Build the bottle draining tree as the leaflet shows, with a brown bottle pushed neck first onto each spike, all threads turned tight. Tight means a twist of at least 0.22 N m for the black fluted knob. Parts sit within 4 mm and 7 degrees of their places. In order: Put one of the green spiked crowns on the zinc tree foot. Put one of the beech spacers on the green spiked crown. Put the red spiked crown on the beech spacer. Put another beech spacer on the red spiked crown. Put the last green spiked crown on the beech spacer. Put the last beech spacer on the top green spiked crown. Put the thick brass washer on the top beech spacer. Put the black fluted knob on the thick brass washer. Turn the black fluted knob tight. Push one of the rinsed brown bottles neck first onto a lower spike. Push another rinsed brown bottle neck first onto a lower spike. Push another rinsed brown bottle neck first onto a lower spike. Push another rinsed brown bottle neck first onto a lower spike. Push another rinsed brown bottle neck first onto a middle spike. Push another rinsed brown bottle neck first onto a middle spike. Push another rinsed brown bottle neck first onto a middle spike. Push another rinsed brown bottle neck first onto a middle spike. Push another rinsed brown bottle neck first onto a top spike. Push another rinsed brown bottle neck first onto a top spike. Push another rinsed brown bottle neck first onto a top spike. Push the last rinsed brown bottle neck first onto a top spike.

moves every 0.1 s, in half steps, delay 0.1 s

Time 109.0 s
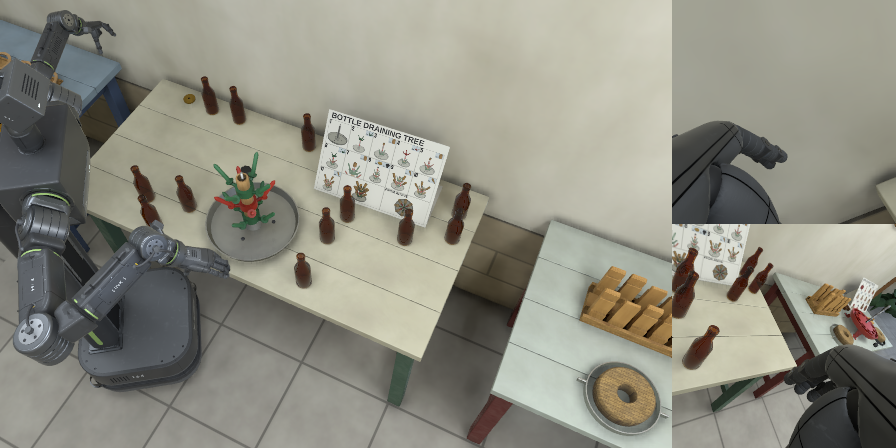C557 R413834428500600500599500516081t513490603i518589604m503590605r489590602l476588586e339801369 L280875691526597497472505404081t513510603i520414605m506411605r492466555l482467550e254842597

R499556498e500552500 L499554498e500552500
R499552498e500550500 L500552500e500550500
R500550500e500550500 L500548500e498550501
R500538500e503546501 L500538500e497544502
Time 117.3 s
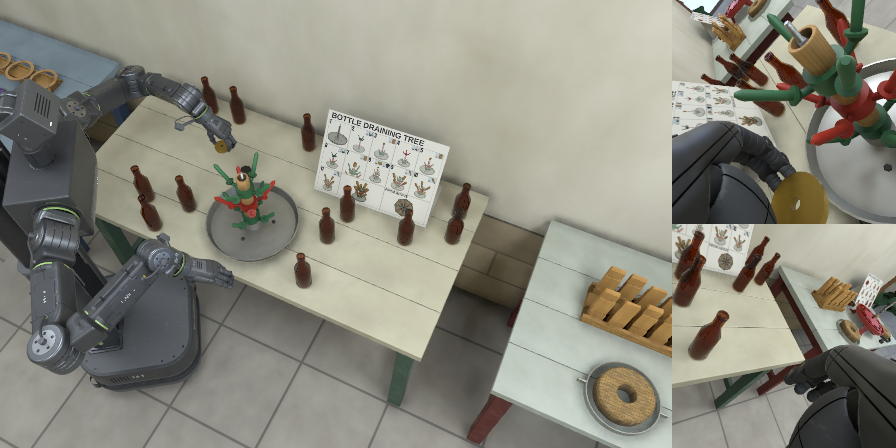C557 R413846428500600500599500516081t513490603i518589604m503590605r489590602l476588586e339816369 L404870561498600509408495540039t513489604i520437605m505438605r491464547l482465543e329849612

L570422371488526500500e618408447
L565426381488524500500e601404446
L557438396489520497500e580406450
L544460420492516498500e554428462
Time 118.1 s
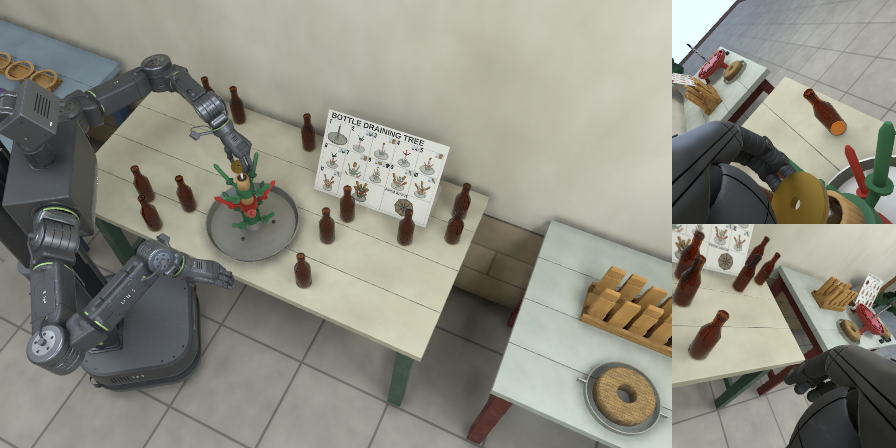C557 R413847428500600500599500516081t513490603i518589604m503590605r489590602l476588586e339816369 L422854528498600500420499560039t513489604i520437605m505438605r491464547l482465543e357827598

hold
hold
hold
hold
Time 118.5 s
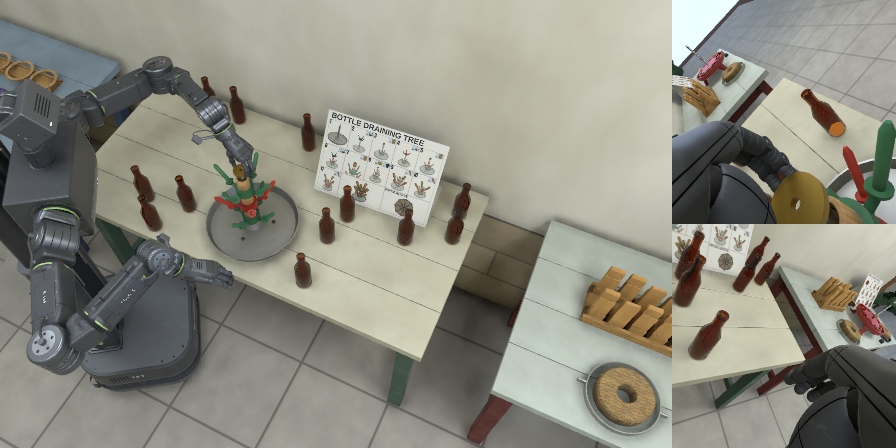C557 R413847428500600500599500516081t513490603i518589604m503590605r489590602l476588586e339816369 L423857527499600499420499560039t513489604i520437605m505438605r491464547l482465543e357828598

hold
hold
L497498502t500482497i499509498
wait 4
L498504501
L498506501
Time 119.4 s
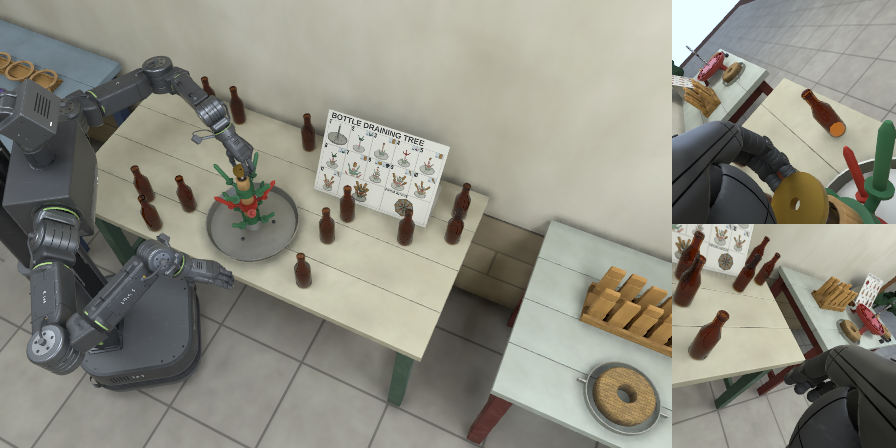C557 R413847428500600500599500516081t513490603i518589604m503590605r489590602l476588586e339816369 L423857528499600499420500560039t513489604i520437605m505438605r491464547l482465543e357828598

L498508501
L498508501
L498510501
L498512501
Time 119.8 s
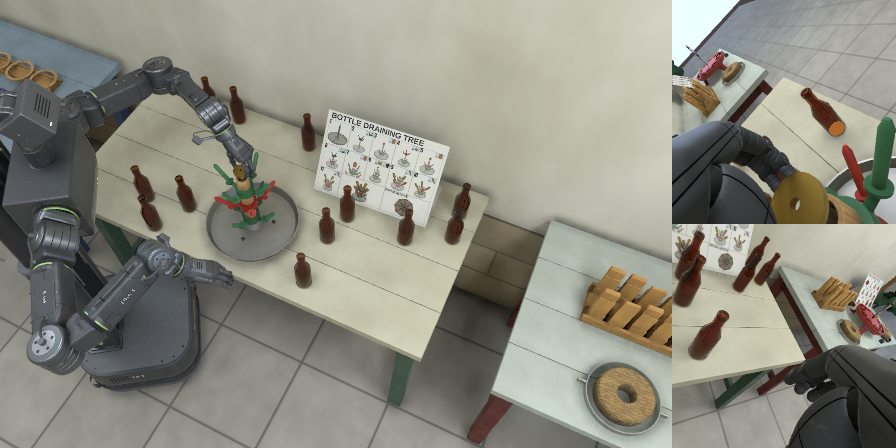C557 R413847428500600500599500516081t513490603i518589604m503590605r489590602l476588586e339816369 L423858528499600499420500560039t513489604i520437605m505438605r491464547l482465543e357829598

L497512499
L496514500
L496514500502500499500
L498514501
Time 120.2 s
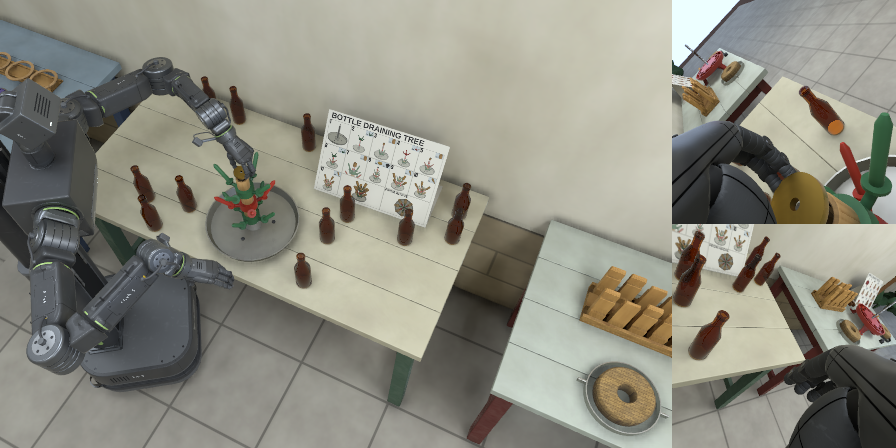C557 R413847428500600500599500516081t513490603i518589604m503590605r489590602l476588586e339816369 L422860528499600499420500560039t512489604i520437605m505438605r491464547l482465543e357829598

L498512501
L498512501
L498512501
L498514501
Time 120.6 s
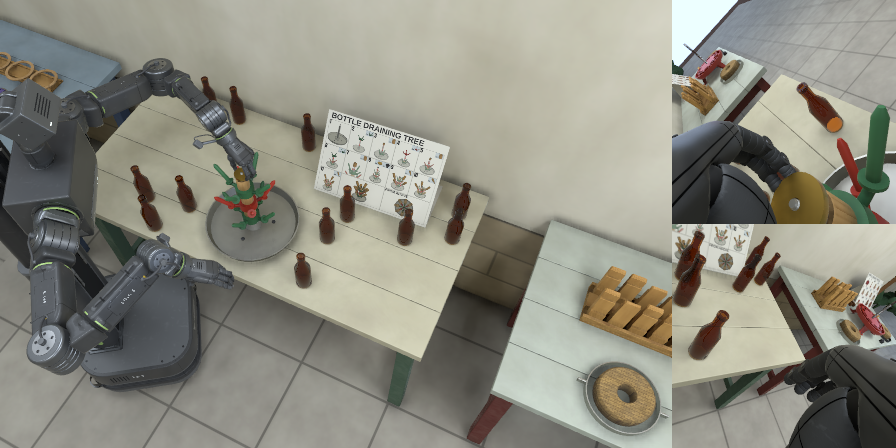C557 R413847428500600500599500516081t513490603i518589604m503590605r489590602l476588586e339816369 L423862528499600500420499560039t512489604i520437605m505438605r491464547l482465543e356830598

L497514499i498508499m500510496
L497514499
L497514499
L498512501
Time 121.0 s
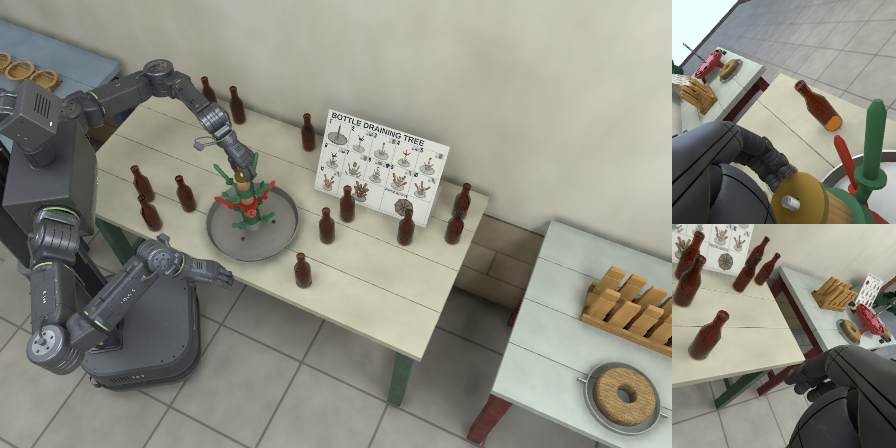C557 R413847428500600500599500516081t513490603i518589604m503590605r489590602l476588586e339816369 L423864528499600500420500560039t512489604i519437605m505438605r491464547l482465543e356832598

L498508501
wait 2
Lt500490499i500504499m500505499
Lt500499500i500500501m500500501
L498504501t500501500i500499500m500499500
L498502501t500501500i500498500m500498500
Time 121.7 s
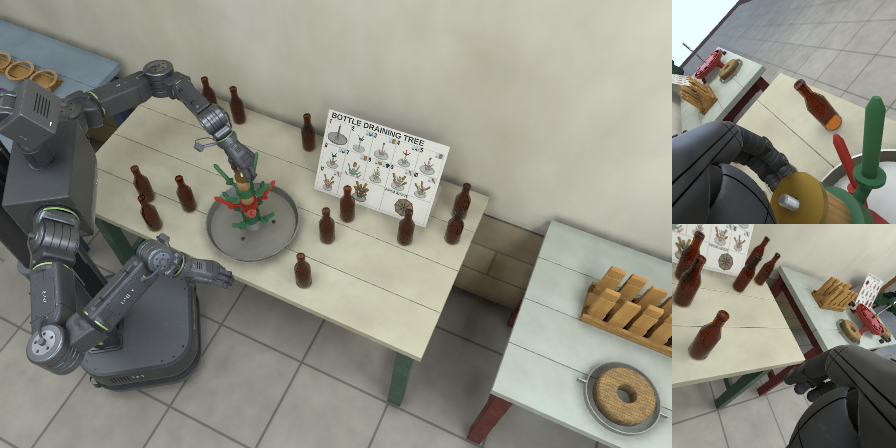C557 R413847428500600500599500516081t513490603i518589604m503590605r489590602l476588586e339816369 L423865528500600500420500560040t512490604i520437605m505438605r491464547l482465543e356832598

L497498499t500502500i500498500m500498500
L497494499t500503500i500497500m500497500
L496482500t500508500i500491500m500490500r500500502l500501503
L497468502t500511500i500486500m500485501r500501503
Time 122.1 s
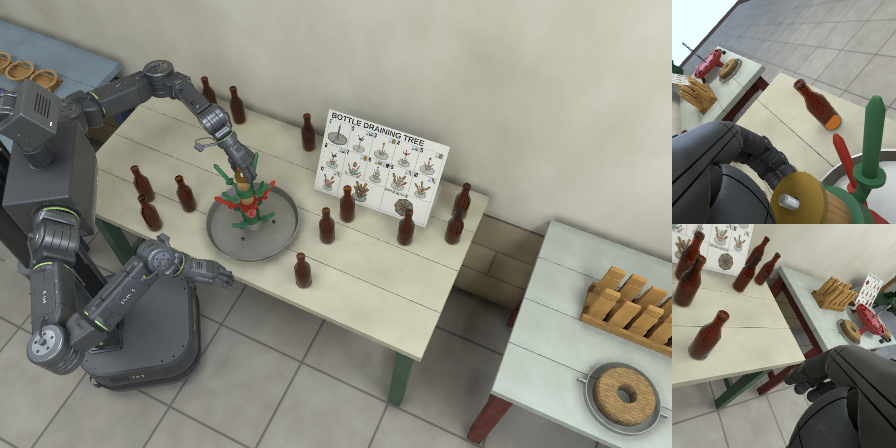C557 R413847428500600500599500516081t513490603i518589604m503590605r489590602l476588586e339816369 L423865528499600500420499560045t512492605i520434606m505435605r491464547l482465543e356832598

L494458509t501515499i500482499m500481500r500501506l501502505
L488456519500498500500t501513498m500483500r500501505l500500503
L479470534502496499500i500492500
L471490551503492498500t500504499i500495499l500500501
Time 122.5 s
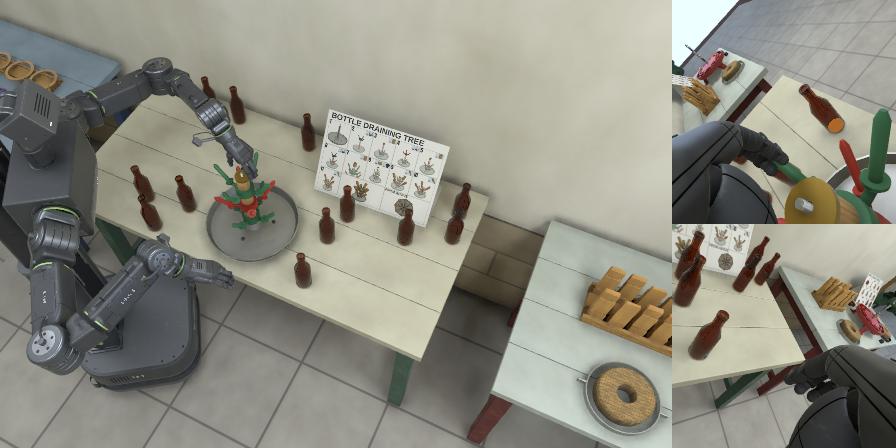C557 R413847428500600500599500516081t513490603i518589604m503590605r489590602l476588586e339816369 L422859529499600500420500560078t513507604i520416605m505416605r491466552l482467547e356829599

L460516572505488497500r500500502l500500501
L451538592505486497500e423506562
L449558607505482497500l500500501e406510568
L449572615505480497500
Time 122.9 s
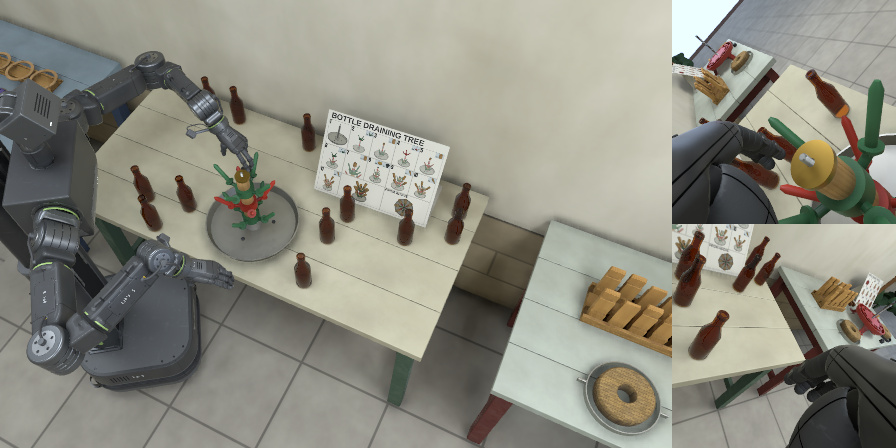C557 R413847428500600500599500516081t513490603i518589604m503590605r489590602l476588586e339816369 L417859539501600502416500555081t513511603i520411604m505411605r491466555l481466549e348829606

L455586616505480497500
L463596610505480497500
L473606604508480497500
L483616598510478496500
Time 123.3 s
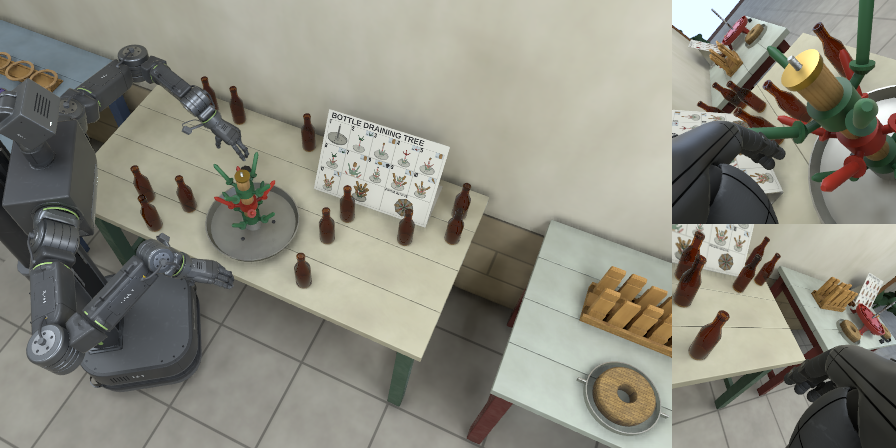C557 R413847428500600500599500516081t513490603i518589604m503590605r489590602l476588586e339816369 L410872558503600505411501545081t513511603i520411604m505411605r491466555l481466549e331832616

L496624585511480498500
L506628574512480497500
L516622559512484497500
L519606545511486495500
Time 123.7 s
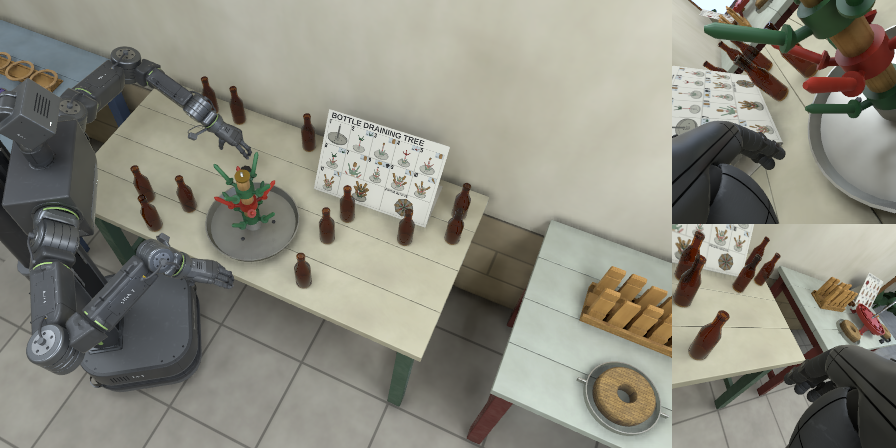C557 R413846428500600500599500516081t513490603i518589604m503590605r489590602l476588586e339816369 L409892573503599511406500534081t513511603i520411604m505411605r491466555l481466549e324837618

L517582532510490496500e514526489
L513556520
L508532509503496498500
hold
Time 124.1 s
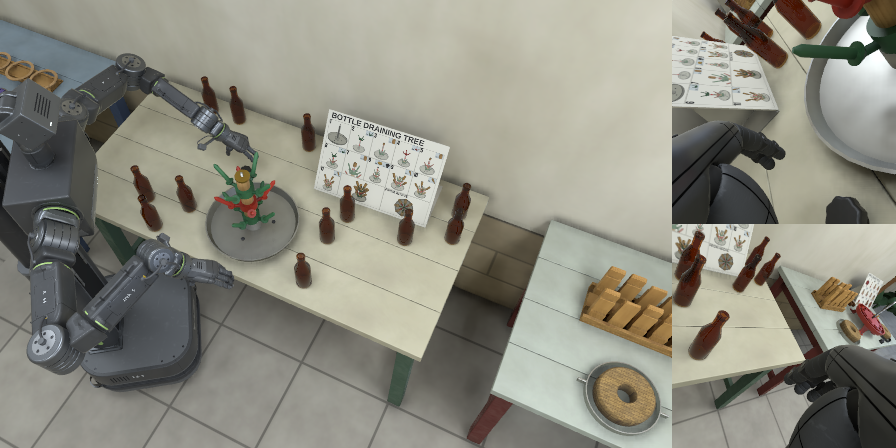C557 R413847428500600500599500516081t513490603i518589604m503590605r489590602l476588586e339817369 L411907580504599516404499528081t513511603i520411604m505411605r491466555l481466549e326842616

hold
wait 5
L500500500
hold
hold
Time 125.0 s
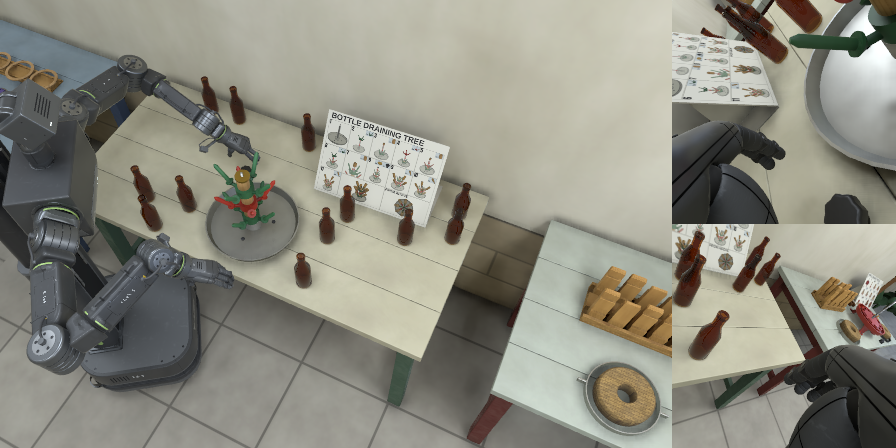C557 R413847428500600500599500516081t513490603i518589604m503590605r489590602l476588586e339817369 L412908580504599517404500527081t513511603i520411604m505411605r491466555l481466549e326843616

L498524501t500494501i500504501m500502500l501501501
L498546501t500487501i500511501m500508500
L496568500t500485501i500515501m500512500
L497576499t500492500m500512500
L497570499t500495500i500505500m500505500
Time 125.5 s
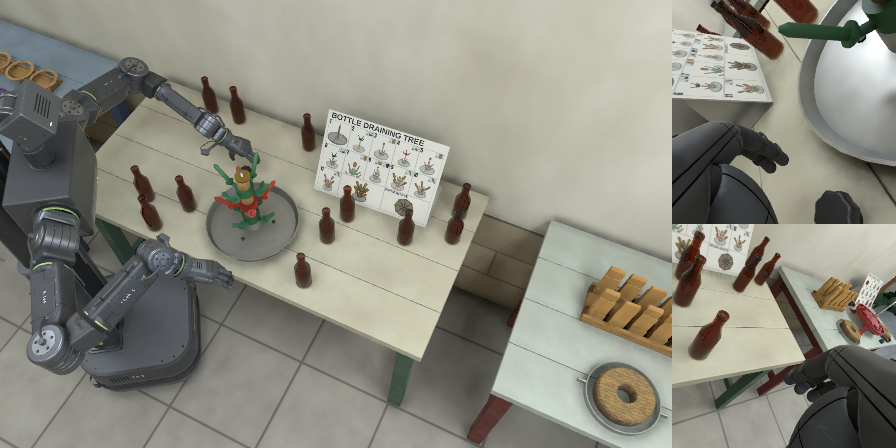C557 R413847428500600500599500516081t513490603i518589604m503590605r489590602l476588586e339817369 L412914580504599517404500527068t513500604i520421605m505418605r491466555l482467550e327845615

L497558499i501500500
L496540500i501500500m500503500
L498524501
Li500501500
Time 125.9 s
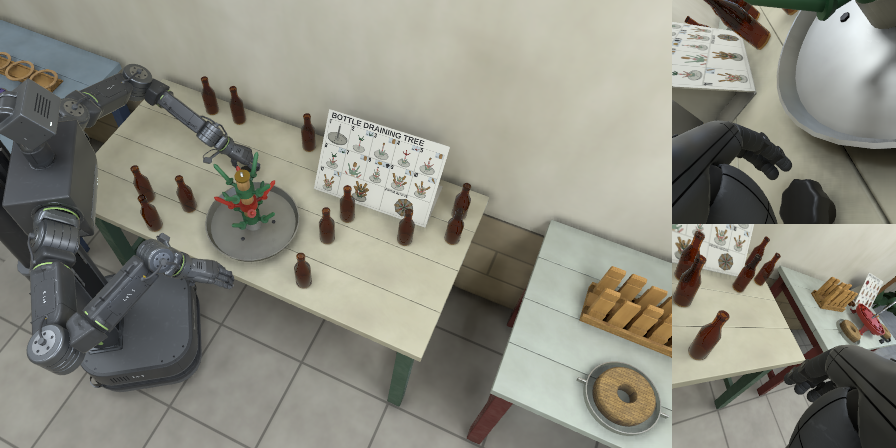C557 R413847428500600500599500516081t513490603i518589604m503590605r489590602l476588586e339817369 L412924580504599517404500527058t513495604i520426605m505424605r491466555l482467550e328850612

L498506501
hold
hold
hold
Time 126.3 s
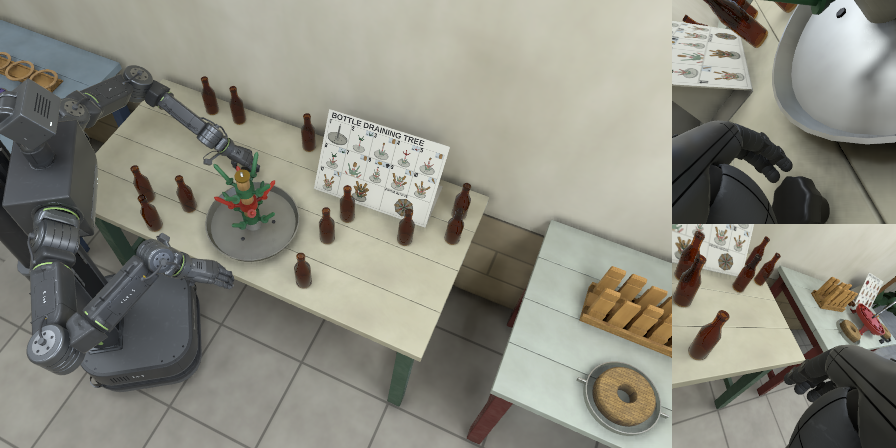C557 R413847428500600500599500516081t513490603i518589604m503590605r489590602l476588586e339817369 L412925580504599517404500527056t513495604i520427605m505426605r491466555l482467550e328851612

L500502500t500493500i500505500m500506500
L500504500t500488500i500511500m500511500
Lt500487500i500512500m500512500
Lt500489500i500512500m500512500
L497502499t500490500i500511500m500511500
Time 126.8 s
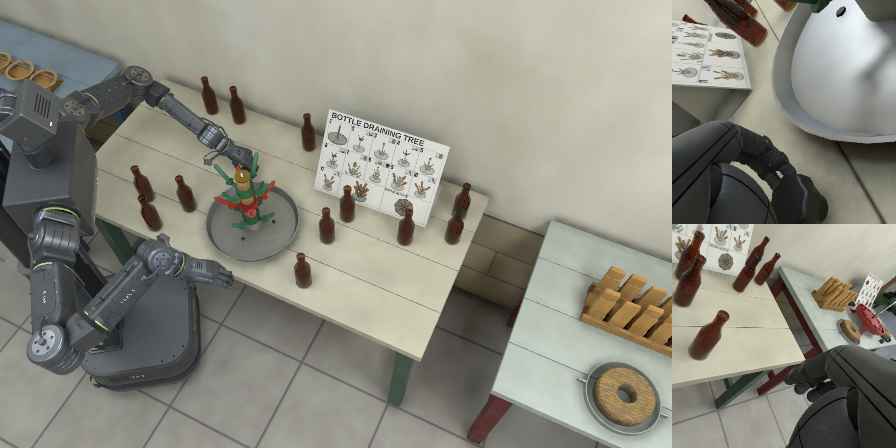C557 R413847428500600500599500516081t513490603i518589604m503590605r489590602l476588586e339817369 L412926580504599517404500527035t513485604i520437606m505437605r491466555l482467550e328851612

Lt500497499i499502499m500501499
Lt501488498i499504499m500502498r500500498l500500498
Lt502479495i498507498m500505497l501500498
Li499509498m500507497r500500498
Lt503478494i498513497m500511497r500500498l501500498
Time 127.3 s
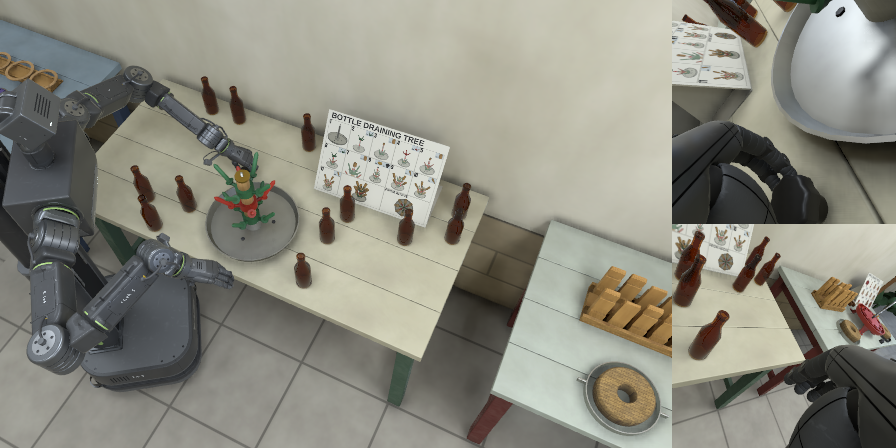C557 R413847428500600500599500516081t513490603i518589604m503590605r489590602l476588586e339817369 L412926580504599517404500527033t512483604i520438606m505439605r491466554l482467548e328851612

Lr500500498
Lr500500498l500500498
L500492500r500500498l500500498
L500478500
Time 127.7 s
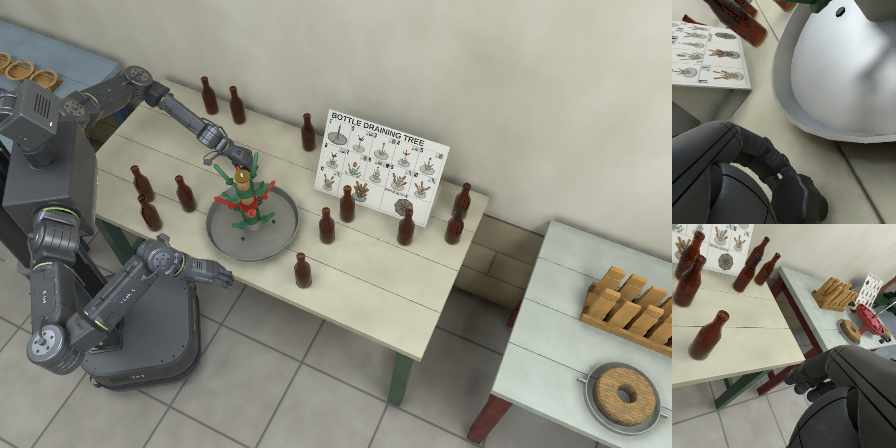C557 R413847428500600500599500516081t513490603i518589604m503590605r489590602l476588586e339817369 L412926580504599517404500527032t513483604i520438605m505439605r492466552l482467546e328851612

L498460501r500500498l500499498
L497444499
L497442499
L499450498i499513497r500499498l500499499
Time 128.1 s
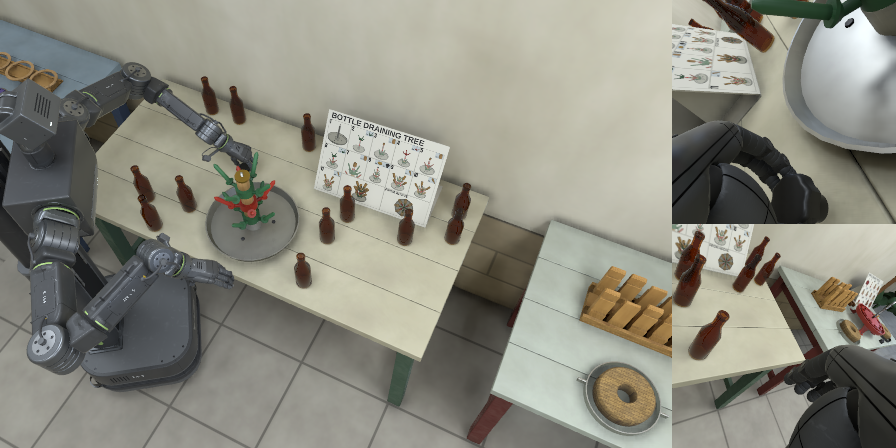C557 R413847428500600500599500516081t513490603i518589604m503590605r489590602l476588586e339817369 L412919580505598517404500527032t513483604i520438605m505440605r492466549l482466544e327849613

L499466498
hold
L498492501
L498498501
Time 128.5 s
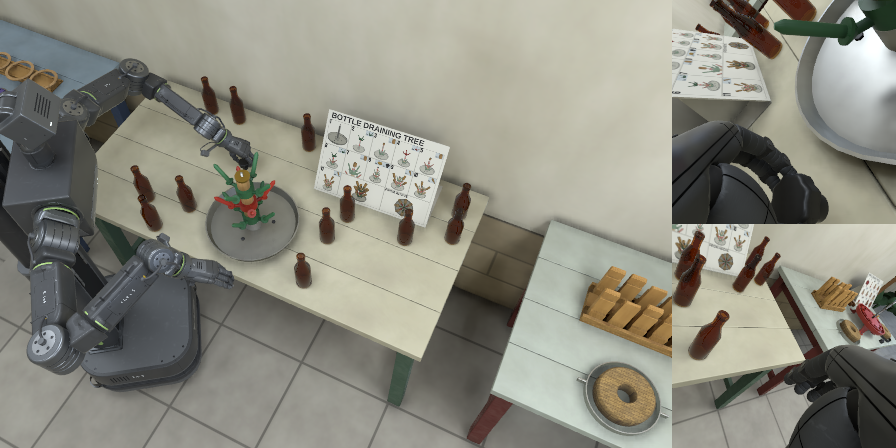C557 R413847428500600500599500516081t513490603i518589604m503590605r489590602l476588586e339817369 L412913580505598517404500527032t513483604i521438605m505440605r492465548l482465544e326846615

hold
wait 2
R497496499e500490500 L497496499e503486501
R497484499e500480500 L497484499e503476501
R498470501e500466500 L498470501e503464501
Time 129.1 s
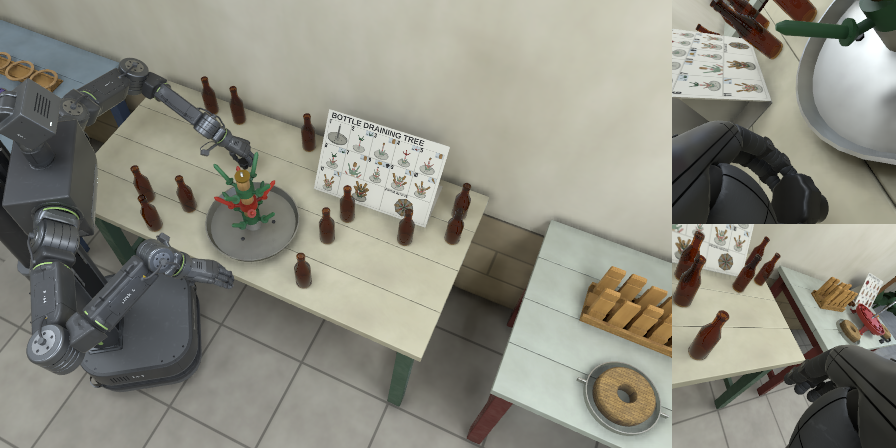C557 R413846428500600500599500516081t513490603i518589604m503590605r489590602l476588586e339816369 L412913580504599517404500527032t513483604i521438605m505440605r492465548l482465543e326845615

R498456501e501456502 L500456500e501456502
R498442501e503450501 L500444500e499448503
R497444499e501448502 L499442498e498446501
R497440499e500444500 L497440499e498442501
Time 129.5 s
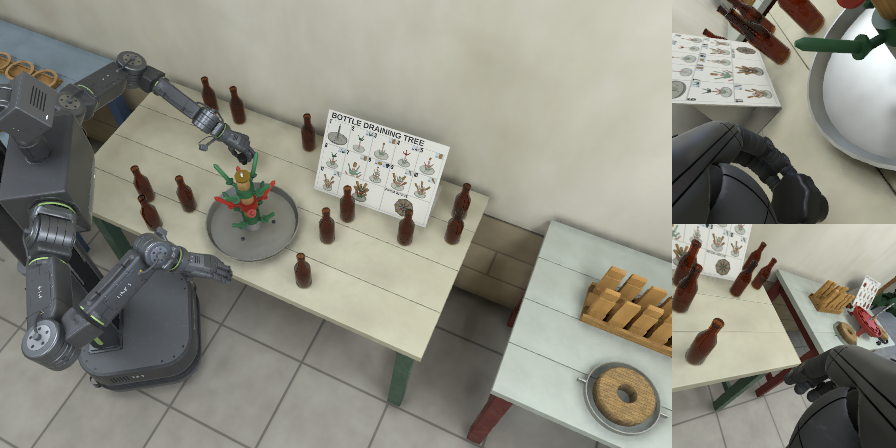C557 R413838428500600500599500516081t513490603i518589604m503590605r489590602l476588586e339810369 L412905580505598517404500527032t513483604i521438605m505440605r492465548l482465543e327839615

R497444499e500444500 L497444499e498442501
R497444499e500444500 L498444501e500442500
R497446499e500442500 L498446501e500442500
R497446499e500442500 L498444501e500442500
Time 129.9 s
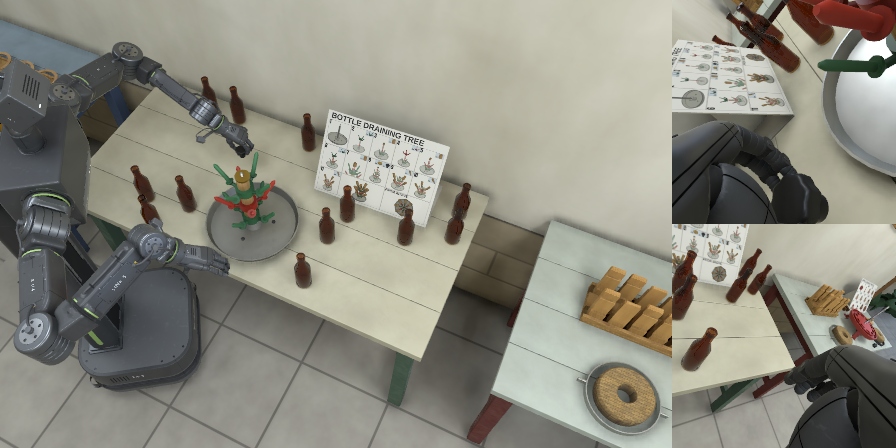C557 R413829428500600500599500516081t513490603i518589604m503590605r489590602l476588586e340801369 L412895580504599517404500527032t513483604i521438605m505440605r492465548l482465543e326829615

R497446499e500442500 L497444499e500442500
R497444499e500442500 L499444498e500442500
R498442501e500440500 L499444498e500442500
R498444501e500442500 L499444498e500442500
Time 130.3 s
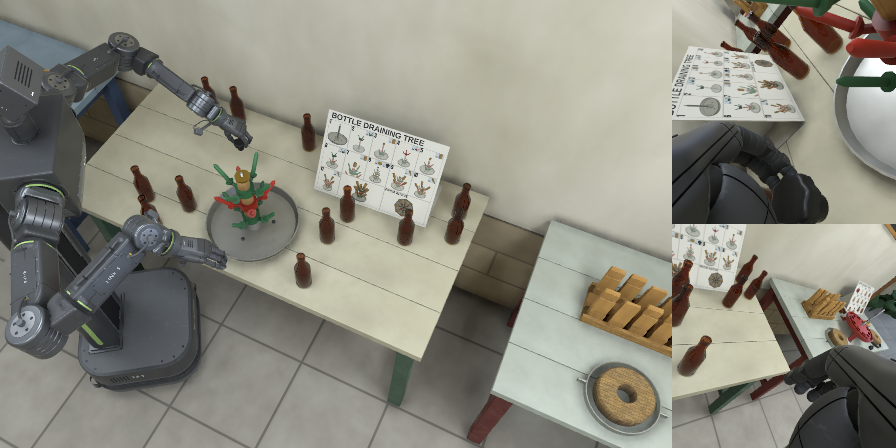C557 R413819428500600500599500516081t513490603i518589604m503590605r489590602l476588586e339792369 L412886580504599517404500527032t513483604i521438605m505440605r492465548l482465543e326820615

R498444501e500442500 L498444501e500442500
R497444499e500442500 L498444501e500442500
R497444499e500442500 L498444501e500442500
R497446499e500442500 L497444499e500442500
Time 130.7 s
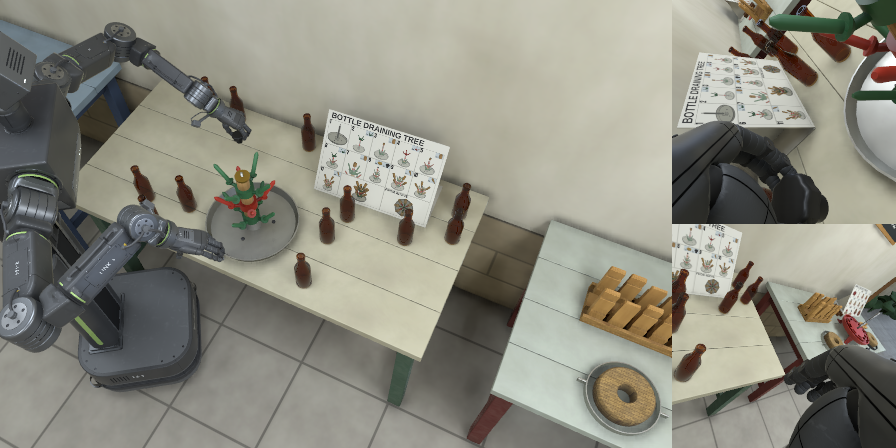C557 R413810428500600500599500516081t513490603i518589604m503590605r489590602l476588586e340782369 L412877580504599517404500527032t513483604i521438605m505440605r492465548l482465543e326810615

R497452499e500444500 L497450499t501479494r500499499l500499499e502444499
R497462499e499452498 L497462499e502452499
R497476499e500468500 L498478501
hold
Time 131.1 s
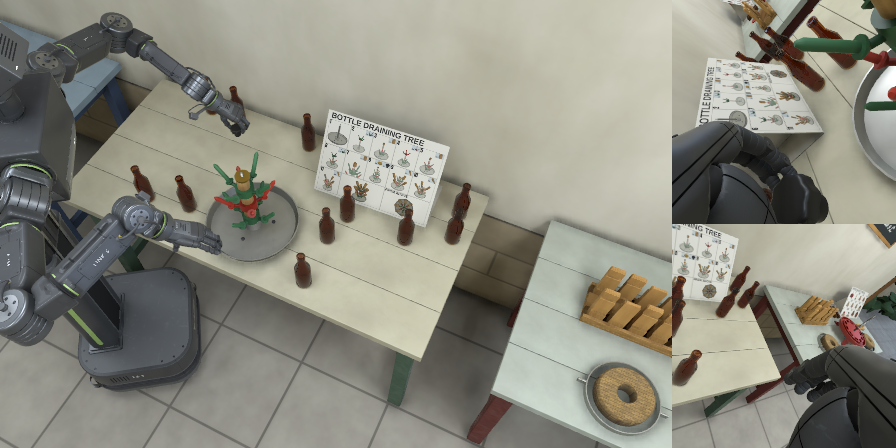C557 R413802428500600500599500516081t513490603i518589604m503590605r489590602l476588586e339773369 L412869580504599517404500527032t513483604i521438605m505440605r492464547l482465543e327801615

hold
hold
hold
B503498505
B512494518
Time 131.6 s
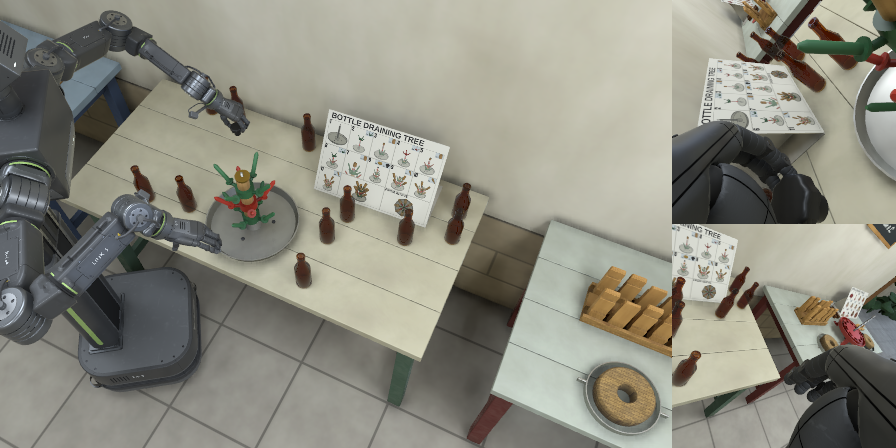C557 R413801428500600500599500516081t513490603i518589604m503590605r489590602l476588586e339771369 L412868580504599517404500527032t513483604i521438605m505440605r492464547l481464543e327800615

B524488535
L506504499 B534484551
B541481561
B544480565
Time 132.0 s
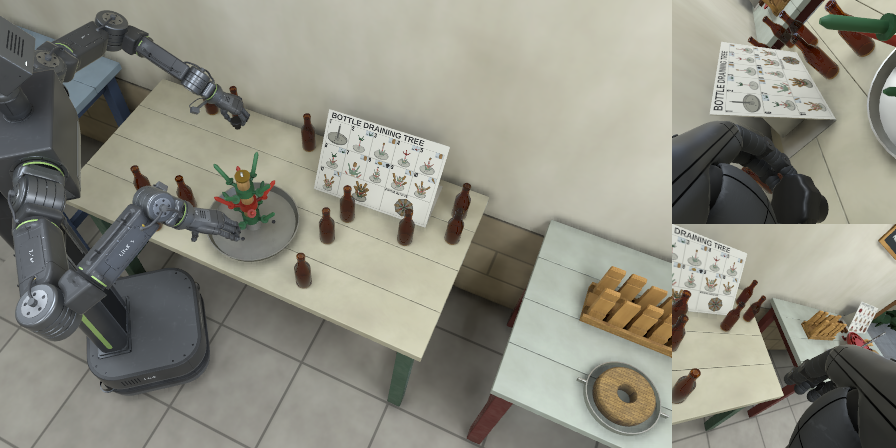C557 R427801437500600500597500525081t513490603i518589604m503590605r489590602l476588586e360771371 L412868589503598517402500518032t513483604i521438605m505440605r492464547l482464543e324800615

B543480563
B538482557
B530485545
B519491529
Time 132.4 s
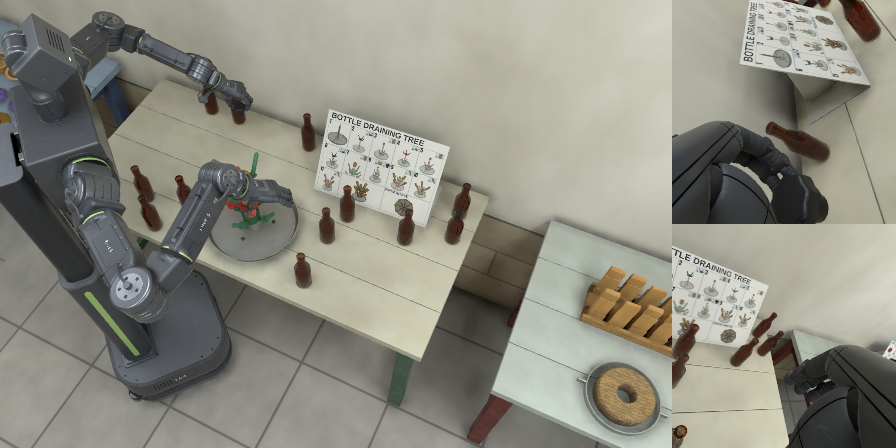C557 R456802459500600500590500543081t513490603i518589604m503590605r489590602l476588586e401771382 L413868605499599517400500499032t513483604i521438605m505440605r492464547l482464543e320800614

B508496512
hold
R490498499
hold
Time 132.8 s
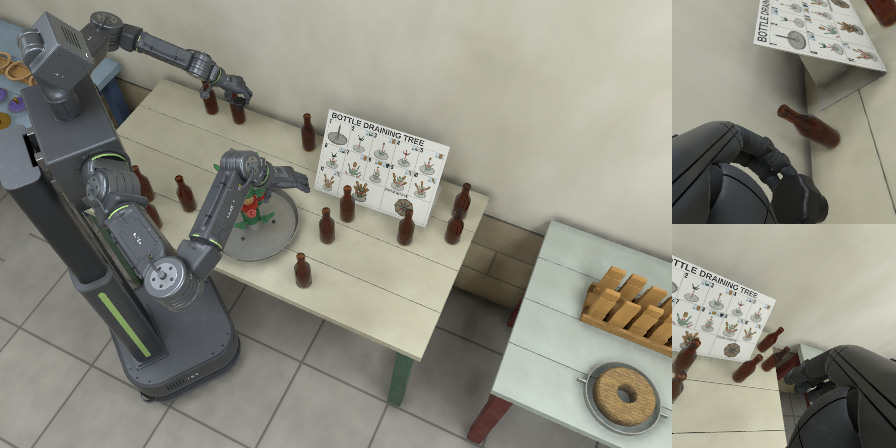C557 R463801466500600500588500548081t513490603i518589604m503590605r489590602l476588586e412772386 L411868609499599517400500494032t513483604i521438605m505440605r492464547l482464543e319799614

hold
hold
hold
hold
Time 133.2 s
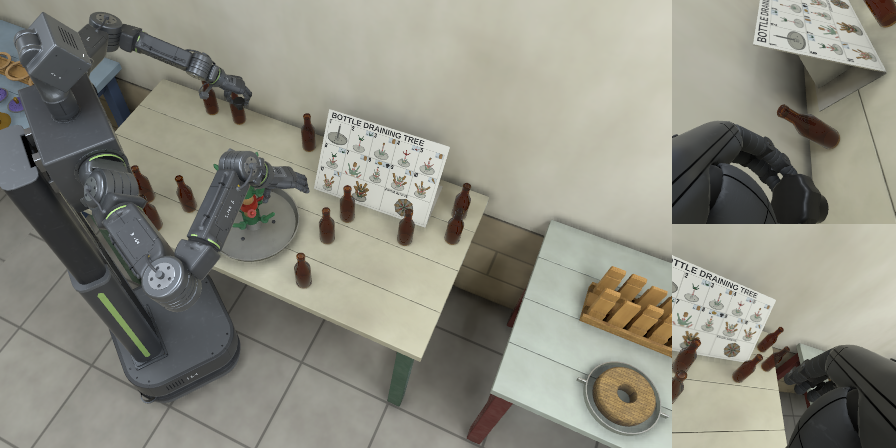C557 R463802466500600500588500547081t513490603i518589604m503590605r489590602l476588586e412771386 L412868609499599517400500494032t513483604i521438605m505440605r492464547l482464543e319800614

hold
hold
hold
L501492478507506496500
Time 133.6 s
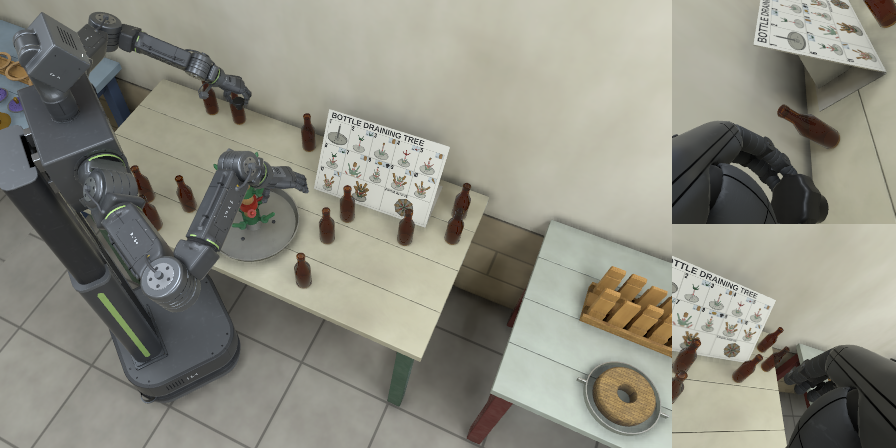C557 R462801466500600500588500547081t513490603i518589604m503590605r489590602l476588586e412771386 L411868609499599517400500494032t513483604i521438605m505440605r492464547l482464543e319800614

L504482453513514494500
L506470419521524492500
L510460388525532491500t503479494m500509497
L512456365526538493500
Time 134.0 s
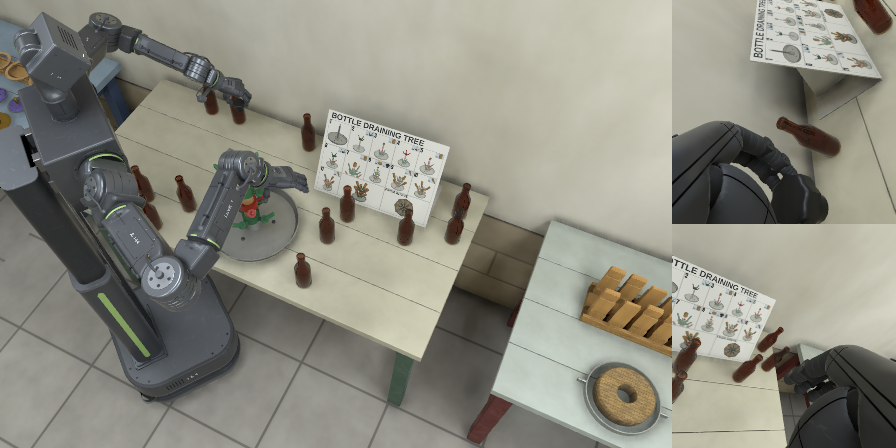C557 R462801466500600500588500547081t513490603i518589604m503590605r489590602l476588586e412771386 L412866603503597523400502501032t513483604i521438605m505440605r492464547l482464543e319800614

L515454351523538495500
L516456344518536503500e571516486
L514458342514536508500e591514479
L513460341510534512500e605510472
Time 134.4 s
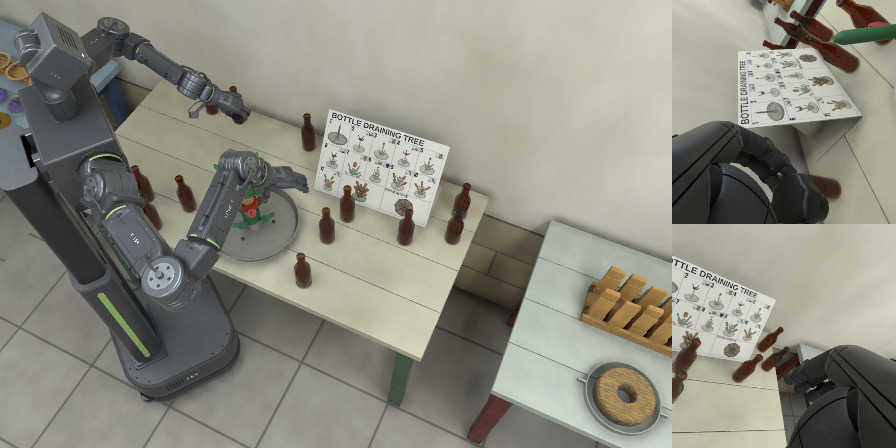C557 R462801466500600500588500547081t513490603i518589604m503590605r489590602l476588586e412771386 L415858581511593535402504522032t513483604i521438605m505440605r492464547l482464543e326803612

L513460341506534513500e613510462
L516460341497534514500e611506459
L517462346485534514500
L516466360475534513500
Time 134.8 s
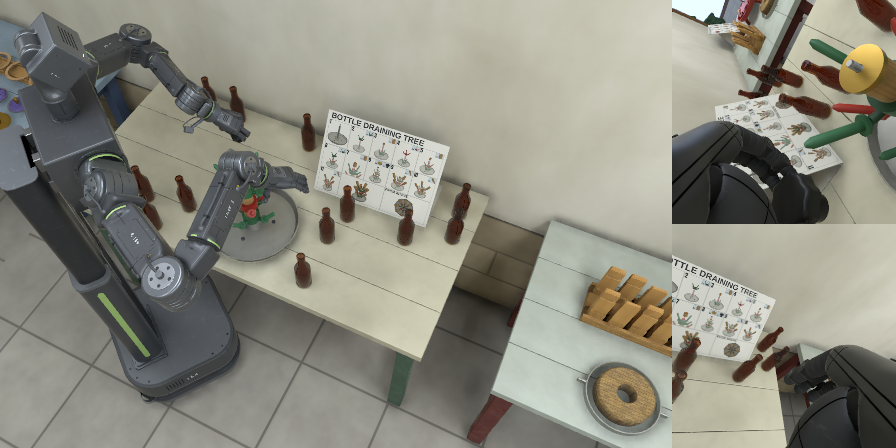C557 R462801466500600500588500547081t513490603i518589604m503590605r489590602l476588586e412771386 L418851555512592536409496540032t514483604i521438605m505440605r492464547l482464543e344805607

L516472379471530511500
L513488407472524508500
L510506433478518507500
L506524461486510504500
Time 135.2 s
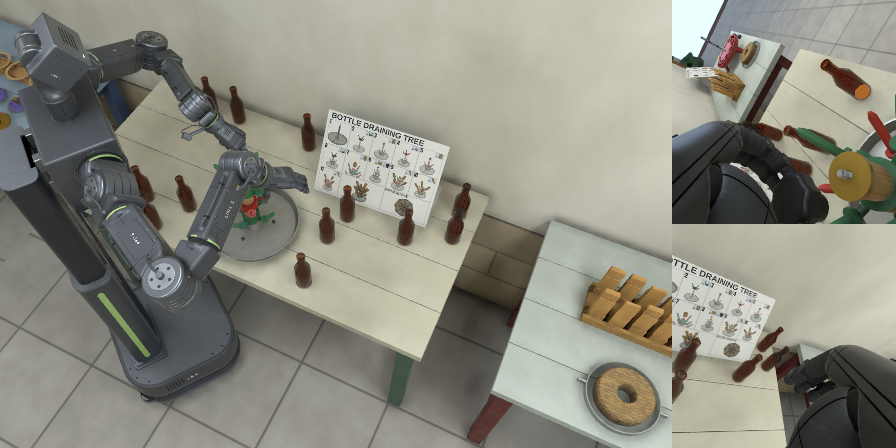C557 R462801465500600500588500547081t513490603i518589604m503590605r489590602l476588586e412771386 L421847533510597522417496556032t514483604i521438605m505440605r492464547l482464543e356806600

L502532480491506501500
L500526493
L496516498
hold
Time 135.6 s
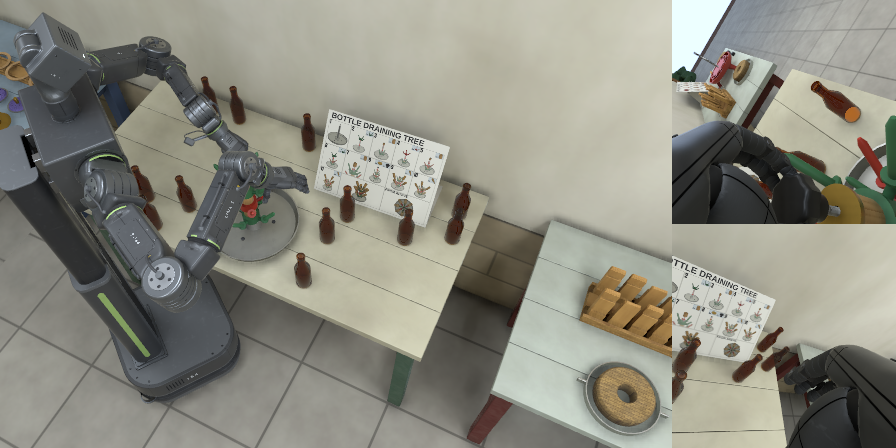C557 R462801465500600500588500547081t513490603i518589604m503590605r489590602l476588586e412771386 L422851528510598515420499560032t514483604i521438605m505440605r492464547l482464543e357809597

hold
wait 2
Lt501479494
hold
hold
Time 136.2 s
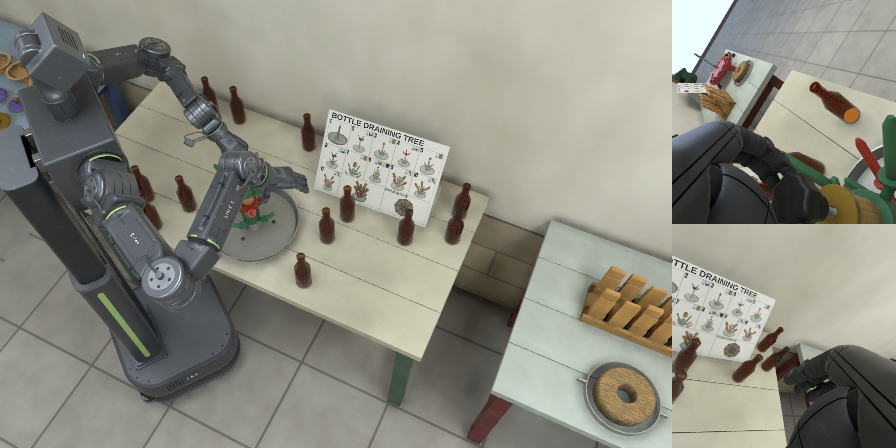C557 R462801465500600500588500547081t513490603i518589604m503590605r489590602l476588586e412771386 L422851528510598515420499560032t514483604i521438605m505440605r492464547l482464543e356810597

hold
L497502502
L497506502
L498508501
L498508501
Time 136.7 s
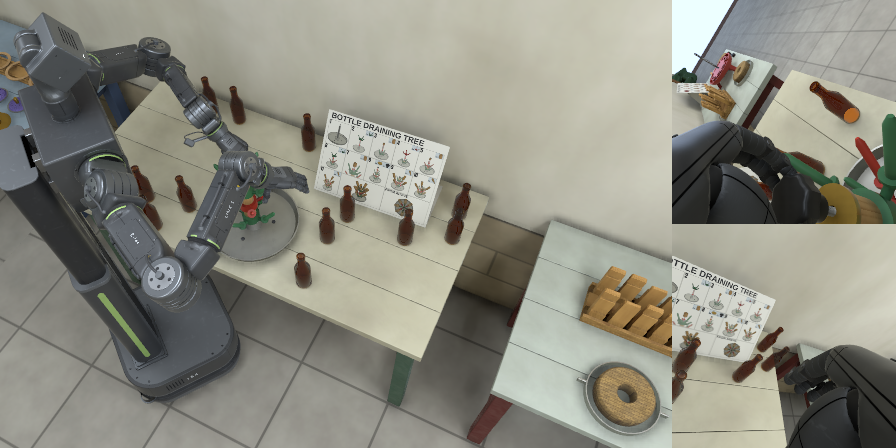C557 R462801465500600500588500547081t513490603i518589604m503590605r489590602l476588586e412771386 L422852528510598515420499560032t513483604i521438605m505440605r492464547l482464543e356810598

L498510501
L498510501
L498512501
L497512499
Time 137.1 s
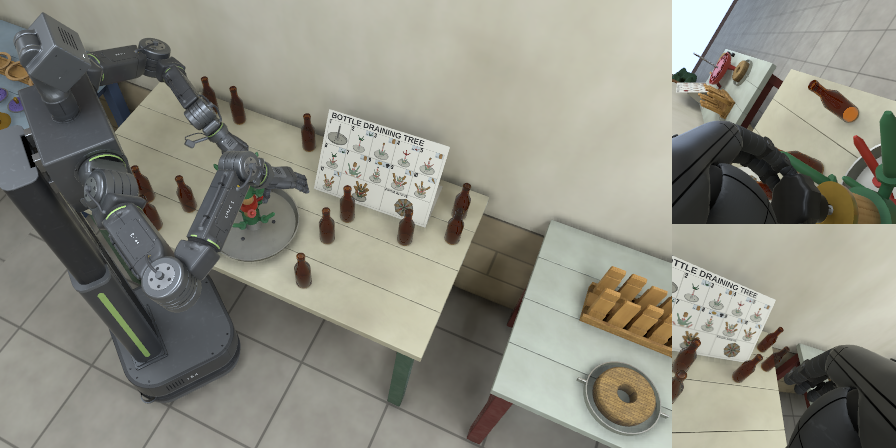C557 R462801465500600500588500547081t513490603i518589604m503590605r489590602l476588586e412771386 L422853528510598515420499560032t513483604i521438605m505440605r492464547l482464543e356810597

L497514499
L497514499
L497514499
L497512499
